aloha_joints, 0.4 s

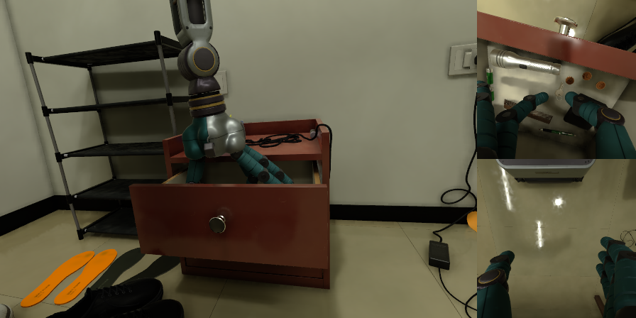R joints -11 75 3 89 -51 30 -31, 650 56 410, 0 0 -100, 0 100 0, 202, tips 0 -119 232, 37 116 235, 0 116 235, -37 116 235. L joints 80 86 -3 72 -39 -5 -27, 162 723 59, 8 8 -99, -97 -24 -10, 39, tips 0 36 232, 37 -158 212, 0 -32 235, -37 -164 206. Torso joints 110. Camera 358 139 313, -26 94 -22, 97 25 -8
[1.393, 1.508, -0.044, 1.255, -0.680, -0.082, -0.468, 0.20, 0.000, 0.036, 0.232, 0.037, -0.158, 0.212, 0.000, -0.032, 0.235, -0.037, -0.164, 0.206, -0.191, 1.311, 0.055, 1.556, -0.883, 0.521, -0.538, 1.00, 0.000, -0.119, 0.232, 0.037, 0.116, 0.235, 0.000, 0.116, 0.235, -0.037, 0.116, 0.235, 0.110]

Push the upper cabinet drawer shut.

[1.320, 1.322, -0.122, 1.517, -0.633, -0.162, -0.450, 0.19, 0.000, 0.035, 0.232, 0.037, -0.164, 0.206, 0.000, -0.033, 0.235, -0.037, -0.164, 0.206, -0.191, 1.310, 0.054, 1.557, -0.883, 0.520, -0.537, 1.00, 0.000, -0.119, 0.232, 0.037, 0.116, 0.235, 0.000, 0.116, 0.235, -0.037, 0.116, 0.235, 0.110]
